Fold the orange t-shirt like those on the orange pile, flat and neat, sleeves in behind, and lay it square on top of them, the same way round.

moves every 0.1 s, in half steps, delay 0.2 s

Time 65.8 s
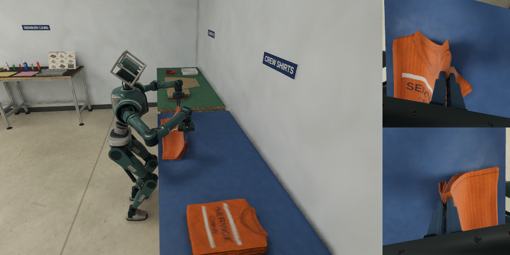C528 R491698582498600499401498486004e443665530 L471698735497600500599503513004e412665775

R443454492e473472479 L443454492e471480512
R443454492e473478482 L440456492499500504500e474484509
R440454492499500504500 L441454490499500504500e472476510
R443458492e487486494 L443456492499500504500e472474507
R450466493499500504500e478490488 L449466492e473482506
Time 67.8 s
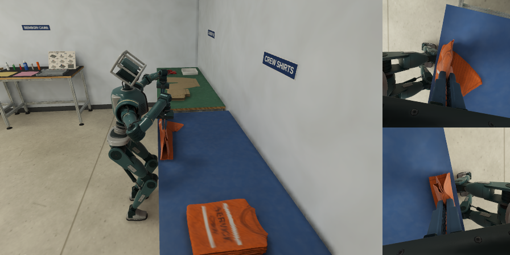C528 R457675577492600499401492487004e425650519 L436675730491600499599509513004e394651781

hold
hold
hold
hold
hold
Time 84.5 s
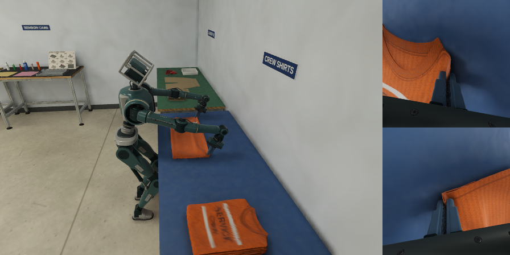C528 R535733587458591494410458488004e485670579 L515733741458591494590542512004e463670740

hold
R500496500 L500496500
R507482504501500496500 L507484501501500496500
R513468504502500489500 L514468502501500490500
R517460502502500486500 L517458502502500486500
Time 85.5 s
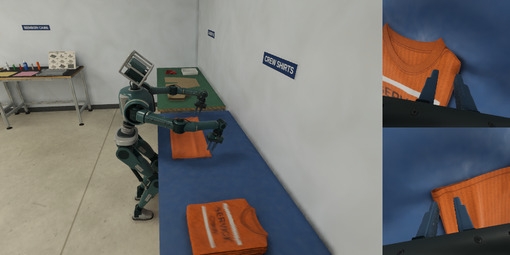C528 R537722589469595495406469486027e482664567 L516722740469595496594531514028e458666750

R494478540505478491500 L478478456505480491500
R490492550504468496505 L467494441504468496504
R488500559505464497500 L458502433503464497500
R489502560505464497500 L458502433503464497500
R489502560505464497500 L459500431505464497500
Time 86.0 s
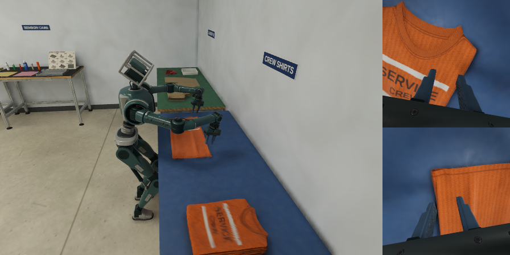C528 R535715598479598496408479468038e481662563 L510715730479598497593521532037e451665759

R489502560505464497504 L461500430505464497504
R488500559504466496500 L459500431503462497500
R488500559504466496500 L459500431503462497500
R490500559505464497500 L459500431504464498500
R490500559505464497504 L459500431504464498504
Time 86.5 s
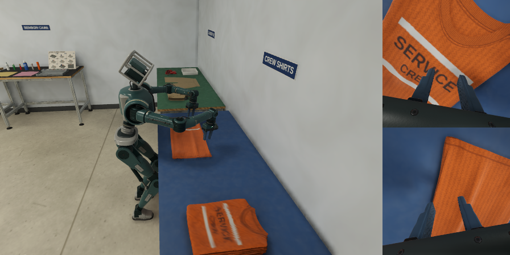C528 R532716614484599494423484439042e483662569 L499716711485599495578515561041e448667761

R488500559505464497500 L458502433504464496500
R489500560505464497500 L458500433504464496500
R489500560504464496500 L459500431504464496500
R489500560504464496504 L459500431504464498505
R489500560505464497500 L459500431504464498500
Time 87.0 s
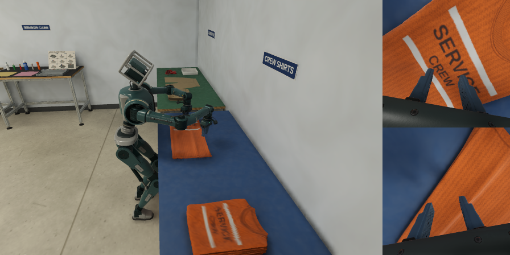C528 R529716630490599494447490416046e485663577 L488716693491599495553510584045e451669759

R489500560507466495500 L461500433504464496500e528504463
R489500560507466495500 L460500434504464496500e529502459
R489500560505464497504 L458500433505462497504e531504453
R489500560504464496500 L458500433504462498500
R489500560504464496500 L461500433504464496500
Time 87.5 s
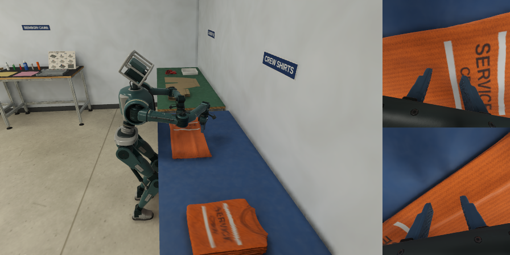C528 R526716646495600496477495403050e487663586 L477716675496600496523505597050e458671749

R489500560504464496500 L458500433504464496500
R489500554505466497500 L460500437503466497500e528498436
R492500536504480498500 L475500462501478499500e518490459
R496498513501494499505 L492500488500492500505
hold
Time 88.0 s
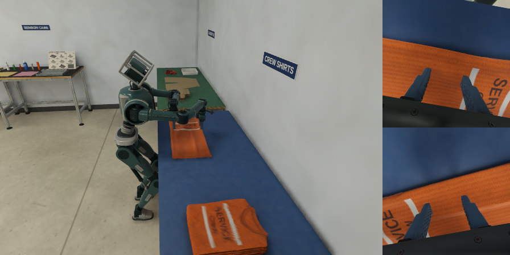C528 R523716662500600499510499401054e487662597 L466716658500600499490501600054e466672733

hold
L501500499500500500497
R500500500500500500505
R500500500500500500505 L500500500
hold
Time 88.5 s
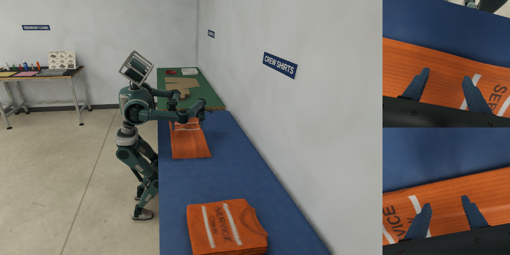C528 R523716664500600500513500401054e487662598 L465716656500600500486500599059e466672731

hold
R500522500 L500520500
R500542500 L501542501
R501552501500500500503 L501552501
R501550501 L501550501
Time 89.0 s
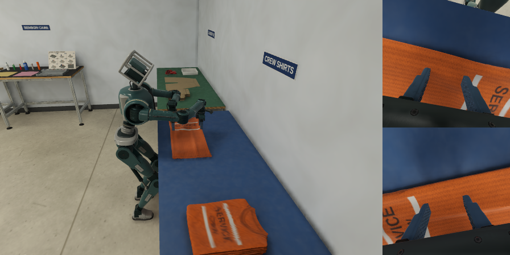C528 R523719664500600500513500401059e487663598 L465719656500600500487500599056e466672731

R499550501500500500495 L500550500
R500546500 L501548501
R501534501 L501536501
R500520500 L501520501
R500512500 L500512500
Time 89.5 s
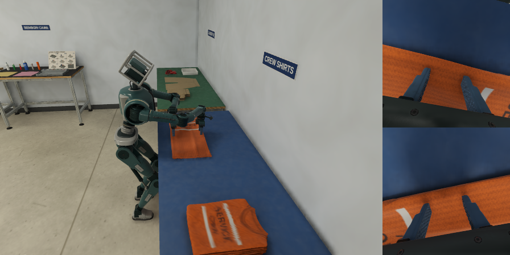C528 R523732664500600500513500401056e486669599 L465732656500600500486500599056e464679732

R501512499 L500512500
R500512500 L500512500
R500512500 L500512500
hold
R499506499
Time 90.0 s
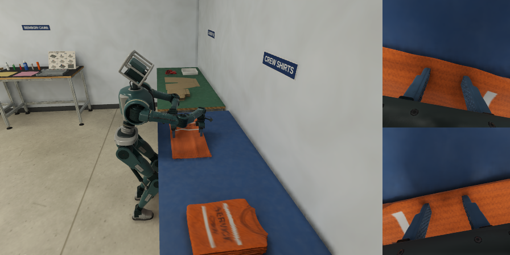C528 R523735664500600500513500401056e485671600 L465735656500600500486500599056e463681732

L499506501501502501500
hold
hold
hold
R500506500500500500494 L500506500500500500494
hold
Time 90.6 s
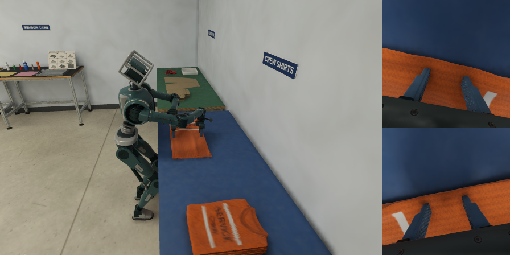C528 R523735664501600500513500401056e485672600 L465735656500600500487500599056e463681732

hold
L499506501
R499506499499500501494 L499506501501500501494
hold
hold
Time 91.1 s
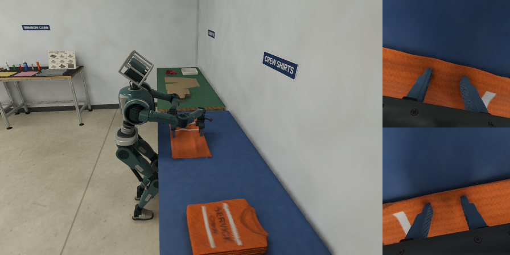C528 R523735664501600500513500401046e485672600 L465735656501600500487500599046e463681732

hold
R501506499500500500494 L499506501501500501494
hold
hold
hold
R499506499499500501494 L500506500500500500494
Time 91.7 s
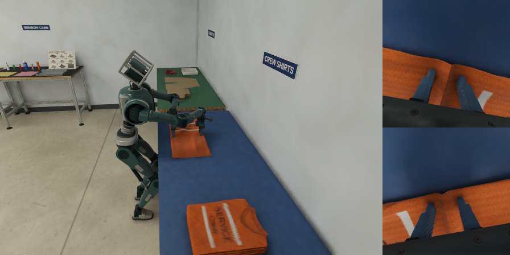C528 R523735664501600500513500401039e485672600 L465735656500600500487500599039e463681732

hold
L500506503
R501506499
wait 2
R500506500500500500494 L500506503501500501494
hold
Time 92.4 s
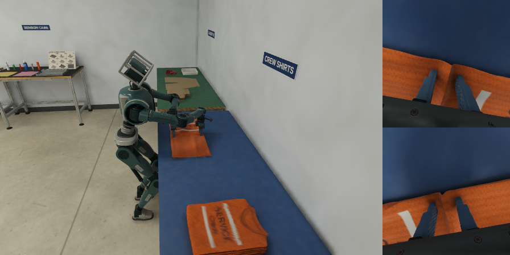C528 R523735664500600500513500401033e485672600 L465735656501600500487500599033e463681732

hold
L500506500
R500506497500500500494 L500506500500500500494
hold
R501506499
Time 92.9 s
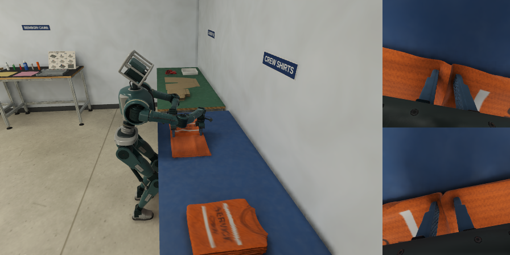C528 R523735664501600500513500401023e485672600 L465735656500600500487500599023e463681732

hold
R500506500499500501494 L499506501501500501494
hold
hold
hold
R501506499500500500494 L501506501500500500493
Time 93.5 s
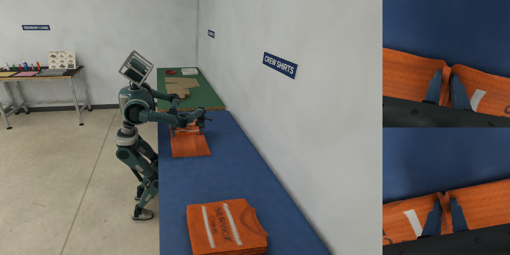C528 R523735664500600500513500401016e485672600 L465735656501600500487500599017e463681732

hold
hold
L499506501
R500506497500500500496 L499506501501500501496
L499506501501500501504
hold
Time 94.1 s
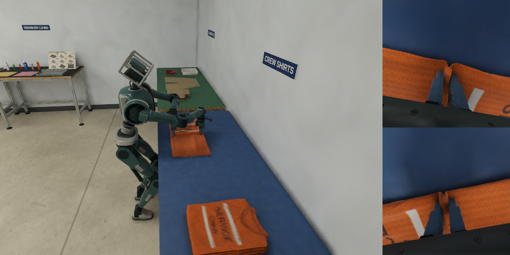C528 R523735664500600500513500401011e485672600 L465735656501600500487500599011e463681732

hold
L500506500499500501490
hold
hold
hold
hold
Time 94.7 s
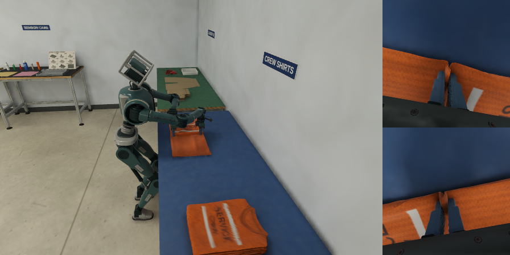C528 R523735664501600500514500401009e485672600 L465735656500600500487500599007e463681732

L500506503501500501500
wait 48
R500504500 L499504501
R500494500e500490503 L499494501e500488500
R501480499e499476501 L500480500e500472500
R500464500e499460501 L500464500e500460500
R500452500e500452500 L500452500e500454500
R500442500e501448499 L500442500e501448501
R500444500e501450499 L500444500e503448500
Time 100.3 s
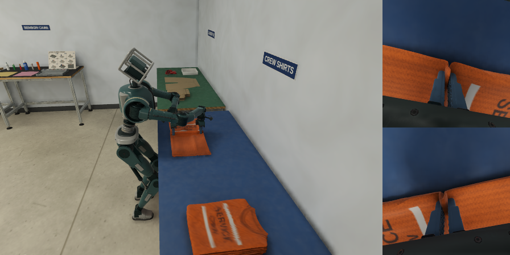C528 R523731664500600500513500401009e485667600 L465731656500600500487500599007e463676732

R500452500e500454500 L500452500e500454500
R500456500e500456500 L500456500e500456500
R500456500e500456500 L500458500e500456500
R500458500e500458500 L500458500e500458500
R500460500e500460500 L500460500e500460500
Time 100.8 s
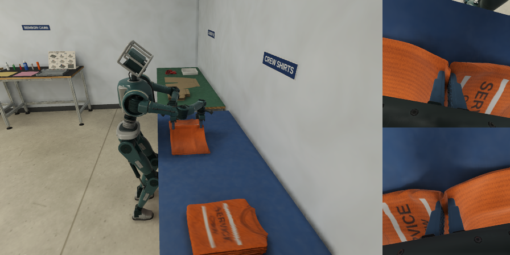C528 R523717664500600500513500401009e486654599 L465717656500600500487500599007e464663732

R500462500e500460500 L500462500e500462500
R500462500e500462500 L500462500e500462500
R500464500e499462501 L500464500e500462500
R500462500e499462501 L500462500e500460500
R500466500e499462501 L500466500e497462500
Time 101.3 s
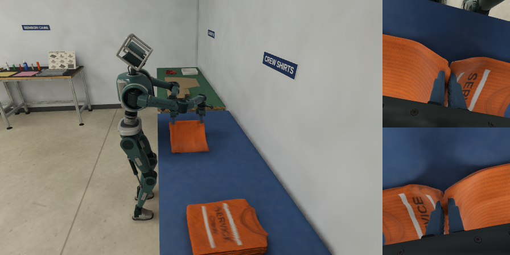C528 R523706664500600500513500401009e486643599 L465706656500600500487500599007e464652732

R500478500e499470501 L500478500e497470500
R500492500 L500492500
R500498500 L500498500
hold
hold
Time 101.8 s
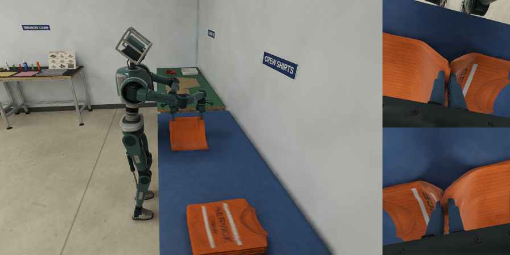C528 R523699664500600500513500401009e485635600 L465699656500600500487500599007e463644732

hold
hold
hold
R500494500 L500494500
R499468507 L499468507
R498440514 L496438513
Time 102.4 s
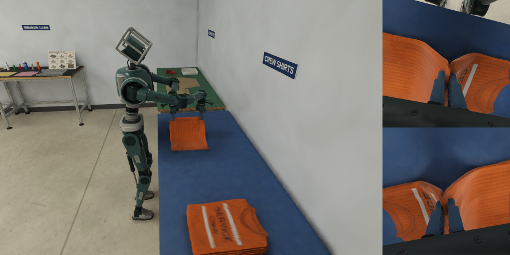C528 R523699664500600500513500401009e485635600 L465699656500600500487500599007e463644732

R497426519 L495424517
R498424517 L495422517500500500500
R500422518 L495422517
R498424517499500501500 L495424517
R497428519 L497426519e505438515
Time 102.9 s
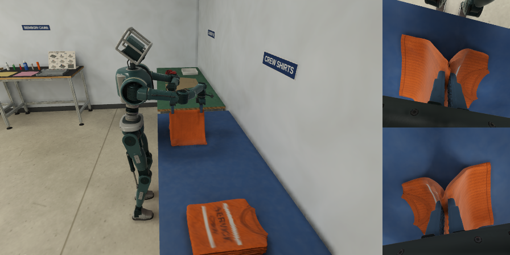C528 R523682668500600500514500401009e486628601 L464682660500600500487500599007e464637735

R498430520 L498430520e502430518
R498430520 L495430520e498434517
R498428520e499478513 L495430520e493432520
R497430521e493464526 L498430520e490436518
R497432521 L498430520e489448515
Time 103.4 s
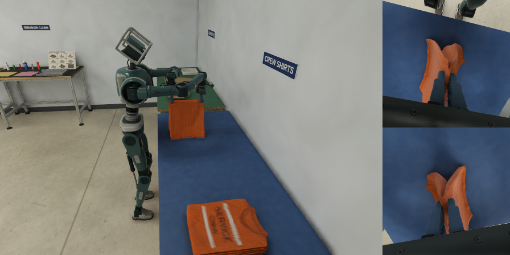C528 R522663673500600500514500401009e486617607 L463663665500600500487500599007e465622739

R500430521 L498430520e484440521
R498432520 L497432519e481438521
R498442511 L498442511e487456512
R500452506 L499452504500500500500e488456505
R501458501 L501458501e486452504
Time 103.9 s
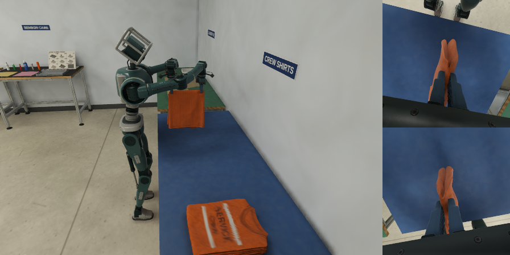C528 R521644678500600500514500401009e484607615 L463644671500600500487500599007e462605744

R500462503 L501462501e489464501
R499476501 L499476501e494484500
hold
R501500499500502500500
hold
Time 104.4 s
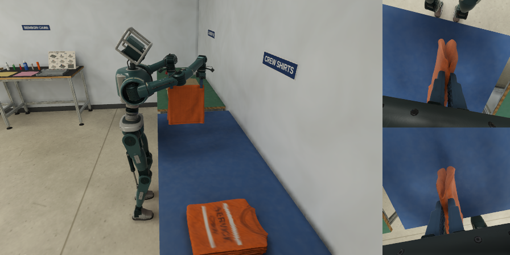C528 R521636679500600500514500401009e481601619 L462635671500600500487500599007e459596745

hold
hold
hold
hold
hold
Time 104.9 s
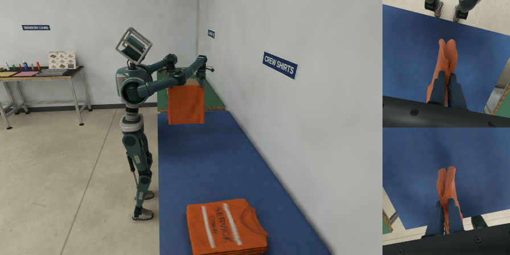C528 R521636679500600500513500401009e481601619 L462636671500600500487500599007e459596745

hold
hold
hold
hold
hold
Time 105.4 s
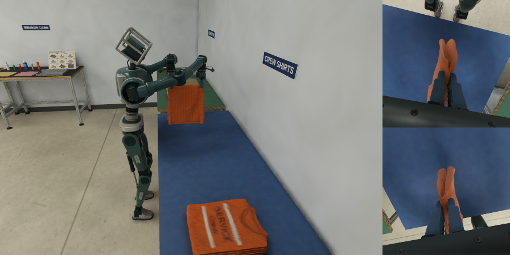C528 R521636679500600500513500401009e481601619 L462636671500600500487500599007e459596745

hold
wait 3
R501498499 L500500500500502500500
R502498489503510500500 L503498508500510500500
R504496477503518500500 L505498515500518500500
R507498471503522500500 L508496518503522500500e489492515
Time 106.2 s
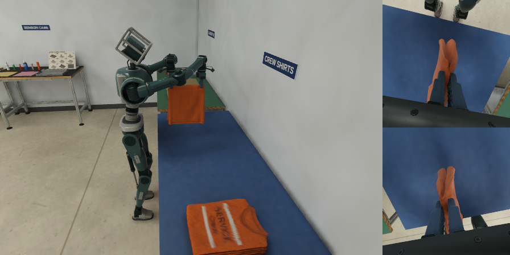C528 R521636679500600500512500401009e481601619 L463636671500600500488500599007e459596745

R505498470501524501500 L508496518503524500500e484480515
R505496470501524501500 L508496518503524500500e488488511
R505496470503524500500 L508498518503524500500
R507496471503524500500 L508496518503524500500
R505498470503524500500 L508496518503524500500e488492513
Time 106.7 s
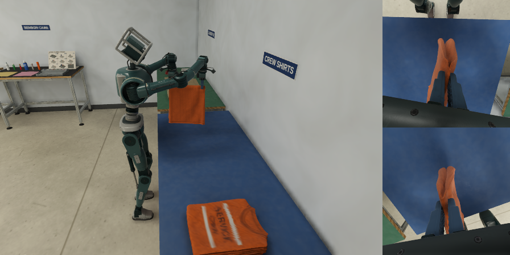C528 R523635671500600502491502400008e484602610 L465635676500600502509498600007e456594748

R501496472503526500500e503488457 L515498519503526497500e484482509
R496496472504528498500 L524498519504528496500e491490508
R494496471504528496500 L528498517507530495500e497498503
R494500471504528496500 L528498517507530495500e495494503
R494500471505530497500 L529498518505530494500e489486506
